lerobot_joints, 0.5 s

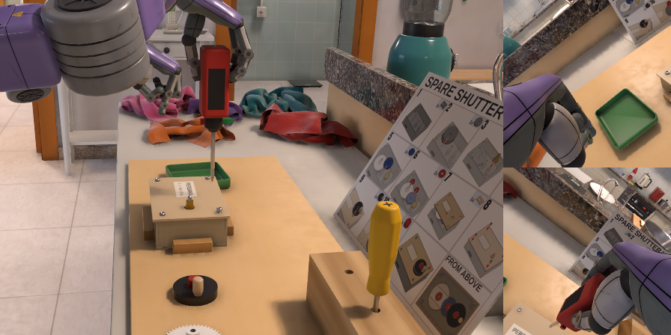R joints 127 17 -70 97 -118 101 -110, 544 28 268, -2 0 -100, 100 6 -2, 36, tips 15 21 124, 21 71 125, 4 71 125, -12 71 122. L joints 63 56 -12 131 53 -99 40, 474 269 150, 1 0 -100, -100 0 -1, 0, tips 21 -44 80, 17 -47 124, 6 -44 74, -10 -40 66. Torso joints 355. Base. Camera 414 -905 445, 19 92 -33, 98 -19 3
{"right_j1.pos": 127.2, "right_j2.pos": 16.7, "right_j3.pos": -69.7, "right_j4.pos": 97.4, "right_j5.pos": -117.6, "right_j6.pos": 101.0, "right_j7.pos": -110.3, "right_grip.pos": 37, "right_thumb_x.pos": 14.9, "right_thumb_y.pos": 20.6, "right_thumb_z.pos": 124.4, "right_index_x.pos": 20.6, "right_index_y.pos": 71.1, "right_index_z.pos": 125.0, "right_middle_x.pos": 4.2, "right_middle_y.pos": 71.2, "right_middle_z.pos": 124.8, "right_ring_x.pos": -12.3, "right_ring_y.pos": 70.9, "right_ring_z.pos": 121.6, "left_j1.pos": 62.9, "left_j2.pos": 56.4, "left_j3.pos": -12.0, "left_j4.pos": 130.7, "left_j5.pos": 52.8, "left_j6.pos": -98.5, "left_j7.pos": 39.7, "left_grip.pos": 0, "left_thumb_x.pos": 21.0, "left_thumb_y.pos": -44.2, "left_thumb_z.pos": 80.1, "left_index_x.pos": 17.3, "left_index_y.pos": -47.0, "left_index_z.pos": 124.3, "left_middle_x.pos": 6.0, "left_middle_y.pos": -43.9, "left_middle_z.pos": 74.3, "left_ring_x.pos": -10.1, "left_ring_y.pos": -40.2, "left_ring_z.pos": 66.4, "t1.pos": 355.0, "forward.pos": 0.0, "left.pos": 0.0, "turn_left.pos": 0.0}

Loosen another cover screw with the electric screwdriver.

{"right_j1.pos": 131.0, "right_j2.pos": 4.3, "right_j3.pos": -75.7, "right_j4.pos": 85.8, "right_j5.pos": -117.1, "right_j6.pos": 97.1, "right_j7.pos": -106.7, "right_grip.pos": 22, "right_thumb_x.pos": 16.4, "right_thumb_y.pos": 62.6, "right_thumb_z.pos": 107.3, "right_index_x.pos": 20.2, "right_index_y.pos": 48.0, "right_index_z.pos": 117.8, "right_middle_x.pos": 4.8, "right_middle_y.pos": 58.2, "right_middle_z.pos": 120.6, "right_ring_x.pos": -12.3, "right_ring_y.pos": 64.1, "right_ring_z.pos": 119.9, "left_j1.pos": 63.1, "left_j2.pos": 56.2, "left_j3.pos": -11.9, "left_j4.pos": 130.8, "left_j5.pos": 52.9, "left_j6.pos": -98.8, "left_j7.pos": 39.7, "left_grip.pos": 0, "left_thumb_x.pos": 21.5, "left_thumb_y.pos": -44.0, "left_thumb_z.pos": 80.7, "left_index_x.pos": 17.0, "left_index_y.pos": -48.2, "left_index_z.pos": 124.6, "left_middle_x.pos": 6.0, "left_middle_y.pos": -43.9, "left_middle_z.pos": 74.2, "left_ring_x.pos": -10.1, "left_ring_y.pos": -40.2, "left_ring_z.pos": 66.3, "t1.pos": 353.9, "forward.pos": -0.2, "left.pos": 0.0, "turn_left.pos": 0.0}
